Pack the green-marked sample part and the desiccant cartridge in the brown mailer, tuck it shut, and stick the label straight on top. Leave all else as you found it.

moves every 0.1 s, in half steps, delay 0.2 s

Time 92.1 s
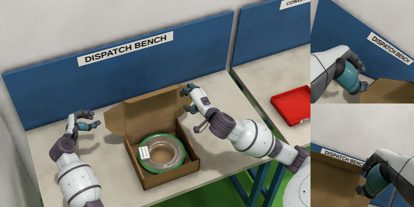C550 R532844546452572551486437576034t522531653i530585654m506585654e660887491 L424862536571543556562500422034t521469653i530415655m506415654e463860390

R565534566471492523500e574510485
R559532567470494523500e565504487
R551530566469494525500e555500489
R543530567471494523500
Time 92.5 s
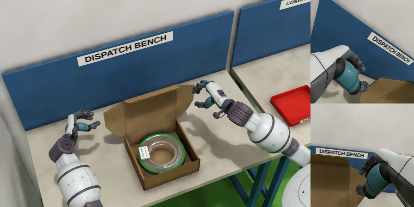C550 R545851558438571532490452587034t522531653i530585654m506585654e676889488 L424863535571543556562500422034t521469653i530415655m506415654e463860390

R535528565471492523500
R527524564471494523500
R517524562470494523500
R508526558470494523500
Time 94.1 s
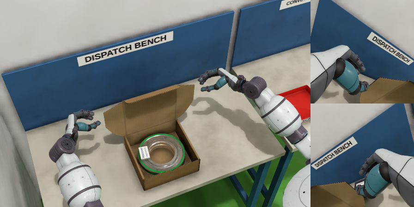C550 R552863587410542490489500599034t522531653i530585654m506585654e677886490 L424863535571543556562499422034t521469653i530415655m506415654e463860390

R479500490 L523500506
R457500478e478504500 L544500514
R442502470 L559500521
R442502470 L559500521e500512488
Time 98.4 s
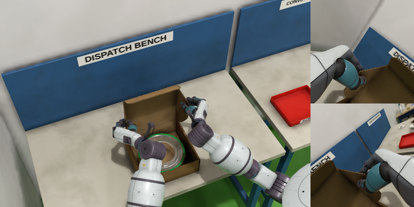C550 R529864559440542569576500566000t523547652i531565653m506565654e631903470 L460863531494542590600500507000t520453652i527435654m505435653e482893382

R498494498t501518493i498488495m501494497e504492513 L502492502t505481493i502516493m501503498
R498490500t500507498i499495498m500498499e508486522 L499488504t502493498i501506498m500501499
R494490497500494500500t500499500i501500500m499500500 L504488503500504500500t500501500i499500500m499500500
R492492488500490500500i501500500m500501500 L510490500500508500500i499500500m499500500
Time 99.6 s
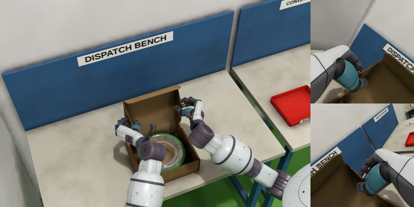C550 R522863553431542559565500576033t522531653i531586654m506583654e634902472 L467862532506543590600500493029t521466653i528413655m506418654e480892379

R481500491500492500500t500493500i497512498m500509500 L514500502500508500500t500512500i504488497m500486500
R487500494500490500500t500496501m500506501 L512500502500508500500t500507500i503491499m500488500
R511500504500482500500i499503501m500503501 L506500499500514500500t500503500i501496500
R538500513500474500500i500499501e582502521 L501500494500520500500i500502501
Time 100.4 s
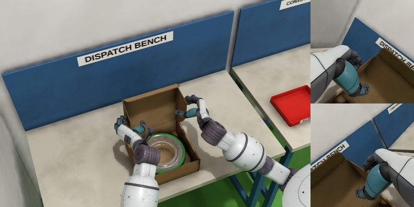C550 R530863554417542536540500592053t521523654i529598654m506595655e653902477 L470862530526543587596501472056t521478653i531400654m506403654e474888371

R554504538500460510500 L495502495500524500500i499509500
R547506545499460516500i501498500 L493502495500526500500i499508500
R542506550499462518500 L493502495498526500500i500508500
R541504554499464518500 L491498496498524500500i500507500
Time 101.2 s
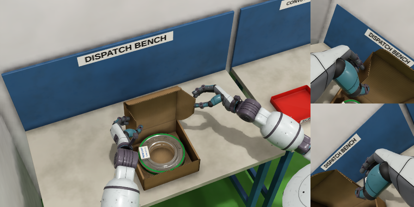C550 R544865567404526491491501600050t521523654i530593655m506594654e694882488 L469862528550543575583500444050t521478653i530408655m506406654e462872362

R506502521499484508500e519438532 L498500498500510498500i500503499
R505502519501486506500e508452524 L496500497500510498500
R504504521501486506500e497474516 L498500500500510500500i500501500
R496502524499484504500e471508505 L496500499500512500500
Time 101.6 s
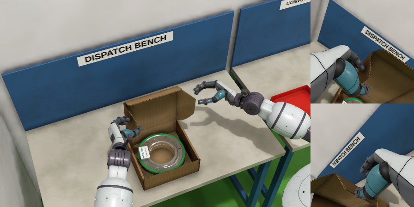C550 R547866572405519477477500597050t521523654i530593655m506594654e699868495 L468862527557542570578499437049t521478653i529409654m506406654e459867360

R484504524498476502500e437538499 L496500499500516500500i501500500
R471502523500468500500 L492500499500518500500
R457500523500464500500 L490500500500520500500
R446500521500462500500 L490500500500522500500
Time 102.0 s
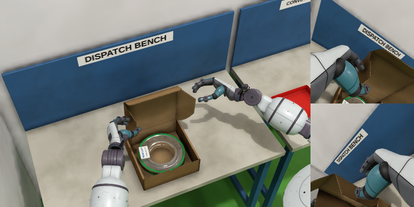C550 R544866576409518463463500593050t521523654i530593655m506594654e688873496 L467862526563543565572500430050t521478653i530408654m506406654e457863360

R440498518500462500500 L490500498500524500500i500501500
R439500512500462500500 L490500498500524500500i500501500
R440498495500468500500 L492500499500524500500i500500499
R441498479500476500500 L492500501500522500500i501500500
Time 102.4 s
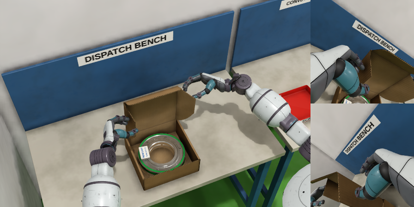C550 R532866578424517437436500577050t521523654i530593655m506594654e661870502 L465862526574543553558500419050t521478653i530408654m506406654e457862363

R451500469500488498500 L496498499500516500500i501500500
R462500465 Li500500501
R467500466e503510496 L504498499
R469500466502500500500
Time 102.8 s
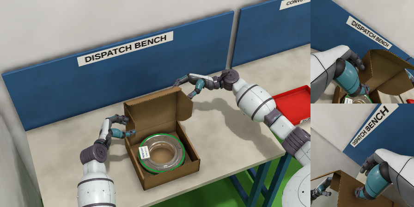C550 R522866572430517431430500571050t521523654i530593655m506594654e649867503 L464862525578542546551499414050t521478653i530408654m506406654e458863368

R483500473506500503500 L505502493i500499500
R497504473511500504500t501500499 L509508483
R510506467519502507500 L513516470i500498500
R516506458525502510500 L517520460
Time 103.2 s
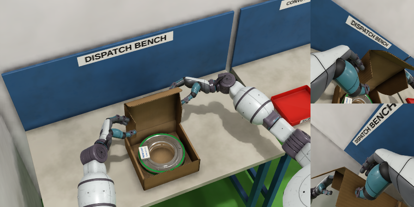C550 R520866567430520432430495571050t521523653i530593655m506594654e651870502 L465863523578543546551500414050t521478653i530408654m506406654e458864366

R519512453528500513500t501500500 L520526455e495502446
R517516448530500513500 L522530453
R520522447532500516500t501500501 L521538453i501500500
R522526445534500516500e538554460 L521540453
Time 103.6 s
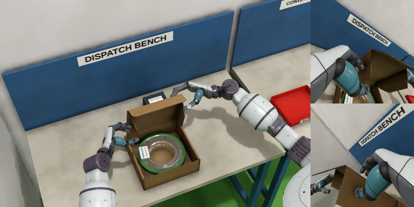C550 R523868559428527436431478569050t522523652i530593655m506594654e659879497 L468867515578543546551500414051t521478653i529406655m506406654e457864355

R522530445536500516500e532554457 L520544455
R522534447536500516500e524556454 L520548457
R519542449536498516500e517558450 L519554461
R519544453536498516500e511556449 L516556464
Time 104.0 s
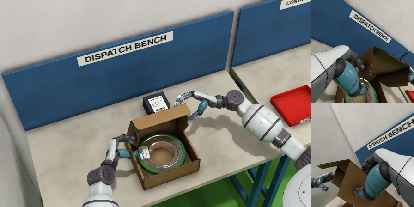C550 R527874548424535444435454560050t522523653i530594655m506594654e666890488 L472876505578543546551500414051t521478653i530407654m506406654e458866344

R516544456534498516500t499500500i499498500e507552450 L513556470
R513546462530498515500 L511554473
R512544468528498513500 L510552479
R509542471526500513500 L509548483i500499500
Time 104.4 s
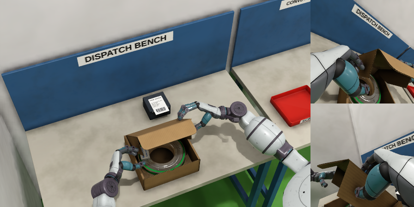C550 R531883540421539453440434546050t522523653i530594655m506594654e667900479 L475888498578543546551500414050t521478653i530407654m506406654e460869337

R508538477525500510500t499500500 L506542489
R505534481519500509500 L505536493
R504522489513498506500t499500500i500497499 L503522496i500499501
R501516494 L502516498
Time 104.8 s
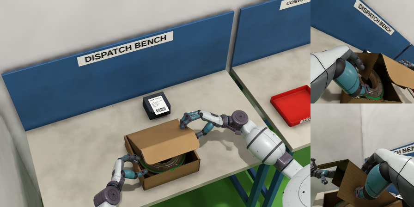C550 R533890535418540460446422533051t521523653i529594655m506594654e666907471 L476897495578543546551500414050t521478653i530407654m506406654e462873335

R500508498504500501500i501497499
Ri501498500 L500502502500500500500
R500504500500500500500 L500500502
Li500498500
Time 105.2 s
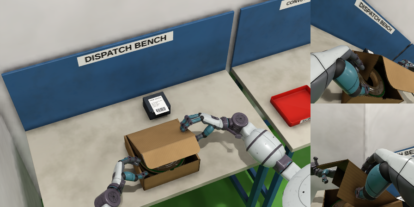C550 R533891535418541461446421531051t521522653i530593654m506594654e666908470 L477898495578543546551500414050t521478653i530408655m506406654e463874334

Rt499501500
L496498499
Ri500497500 L477490492
L460476483502500502500
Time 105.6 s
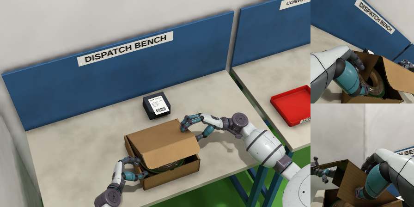C550 R533892535418541461446422531051t521522653i530594655m506594654e666908470 L476898495578543546551500414051t521478653i529406655m506406654e463874334

R498500500 L463444481510504510500e491480484
Rt499502500i499497500 L482418485519508520500i500501500e491478484
L503400492522510524500
Rt500502500 L522400500522510522500
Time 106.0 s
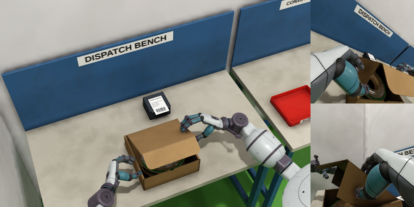C550 R533892535418541461446422531051t521522653i530593655m506594654e666908470 L470888492576545547548509413051t521478653i530406655m506406654e461870331

Rt500503500 L547412510525508521500
L566430520525508521500
Ri500498499 L582460529525508519500
L585488533526506515500e521546528
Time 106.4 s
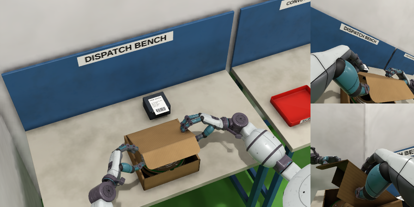C550 R533892535418541461446422531051t521522654i530593655m506594654e666908470 L478870493571549551540531414051t521478653i530407655m506406654e461869331

L566514528521504510500
Rt500503499 L540526517515502507500
L514536511509502504500
L501542508508500501500
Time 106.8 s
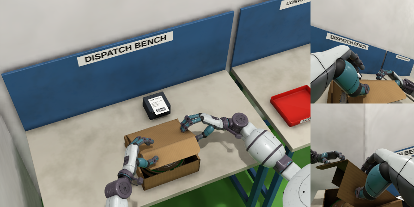C550 R533892535418541461446422531050t521522653i530593654m506594654e666908470 L492871499568547556534548419050t521478653i530407655m506406654e465878336

L494542513508500501500
L493540519509500504500
Rt501504500i500500501 L492536525509500504500t498500500
Ri500501500 L491530527508500503500
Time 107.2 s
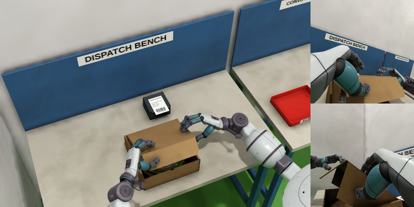C550 R533892535418541461446422531050t520522653i530591654m506594654e666908470 L491878501568545558533552421050t523477653i530407655m506406654e473889339

Rt502504500i500502500 L493520519t496500500
hold
Rt502504500 Lt495500500
Rt502505500 Lt494500499
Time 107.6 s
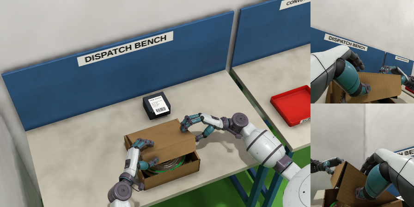C550 R533892535418541461446421531051t521522653i530593654m506594654e666908470 L490881504567544559532555423051t524478653i530407655m506406654e477894343

R502500502t502502500i500499500m500499500 L500506502502500502500
R525494510t501501500i500496500m500496500 L503520496509500506500t493499499
R549486523500502500500t501500500e537490509 L504536489515500507500t493499500
R552480527501506496500t500502500i500501500m500501500 L507546483519500507500t493498500
R534476526500512490500t500509499i500498500m500499500 L505544485521500508500
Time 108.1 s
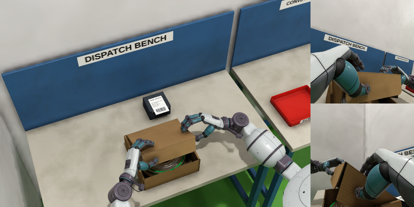C550 R538890537418541461446422531047t521523653i530590654m506590654e669907471 L490885503566543561530560426052t523479653i530407655m506406654e483900342

R504480525501520482500t501517497i500492499m500497499 L504548487521500508500
R479484527502526476500t500501500i500497500m500497500 L502548488521500510500t494497499
R464486532505528472500t500501500i500499500 L502548490521500510500e569546514
R460490542507530473500t499493502i500503501 L501544492517500507500
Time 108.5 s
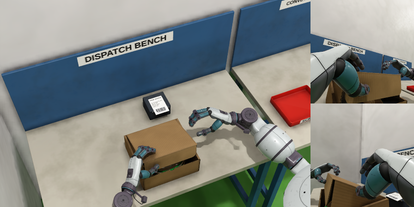C550 R541887542418549470443426536033t522534652i530586654m506589654e679902475 L492893500564538567527570434052t521479653i530407655m506406654e499912343

R460496552506530475500t500497501 L501528496502500500500t495497499
R457502557508530475500 L500508498487500494500t495497500
R458508568510532475500 L498494498475500490500
R457516574512532476500 L499490496472500489500t497497500
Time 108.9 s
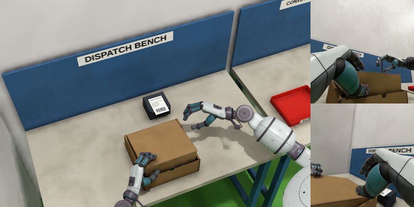C550 R534886551425564487438437546040t521528653i530588655m506589654e681889486 L492899498563535569526575439050t520477653i530407655m506406654e503915342

R458524578512532478500 L499492496470500489500t499497500
R457528582512532478500 L501496496472500489500m500502500
R459536582514534478500 L501504494472500489500t502499500
R461536584516534478500 L501510492473500489500t504501500
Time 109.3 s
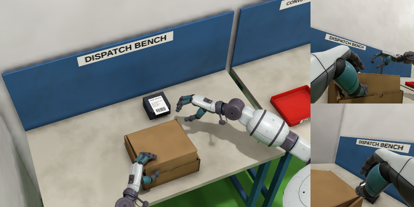C550 R526890567435576507439443555040t522528653i530588655m506589654e671885492 L493898497566543561531559425050t517476653i530407655m506404655e488904336

R465540581516534480500 L502522490481500493500t504502500m500503500e462460485
R466542579516534480500 L504534491491500496500m500504499e492488490
R468548576516536480500 L503542492e513512494
R471544572515536482500 L503538494502500500500m500504499e525524498
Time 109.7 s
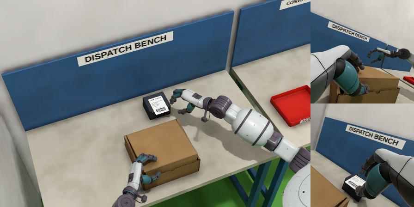C550 R519899587452583529445446564040t522528653i530588655m506589654e651888490 L493902495569548554534544417050t521477653i530407655m506405655e480896333

R477540559515532484500 L501536496504500503500
R482530544512524488500 L501532496504500503500
R490518523508514491500 L502520498
hold
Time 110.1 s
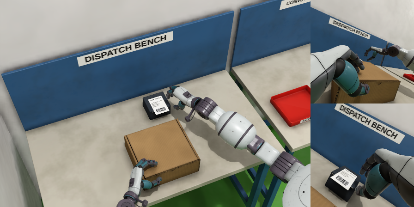C550 R515907601468584544454446570040t522528653i530588655m506589654e632888485 L494910494569547555534546418050t521477653i530407655m506407654e486901333

L502502500500500500500
hold
hold
R496524501
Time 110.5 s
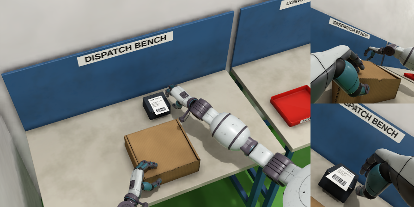C550 R515908602471584546454446571040t522528653i530588655m506589654e629888485 L494910494569547556534547419050t521477653i530407655m506407654e487902333

R492544501 Lm499502500
R486554498
R478538496
R467522490
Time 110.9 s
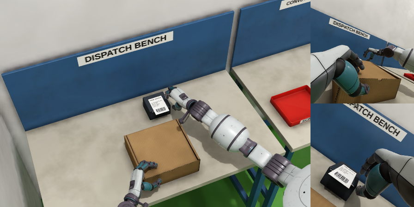C550 R513915602471584546454446571040t522528653i530588655m506589654e627889483 L494910494569547556534547419050t521477653i530407655m506407654e487902333

R460510485
R454502482
R454502482
R456500484
